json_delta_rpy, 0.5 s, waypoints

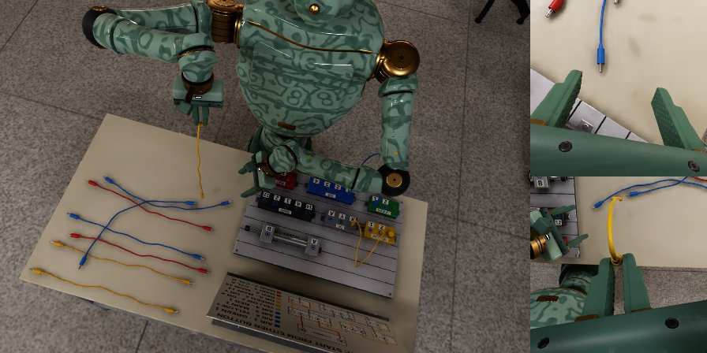R 350 -210 1232, 12 3 -99, 23 -97 0, 10. L 352 -86 923, 20 -54 -81, -94 -35 0, 71. Base. Camera 859 3 2083, -43 -2 -90, -24 97 9

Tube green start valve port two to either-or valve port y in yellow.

{"right": {"position": {"x": -0.2, "y": 0.1, "z": 0.1}, "grip": 0.00}, "left": {"position": {"x": 8.2, "y": -14.7, "z": -5.5}, "rotation": {"roll": 0.7, "pitch": 0.1, "yaw": 0.0}, "grip": 0.80}, "base": {"forward": -0.1, "left": -0.1, "turn_left": 0.0}}
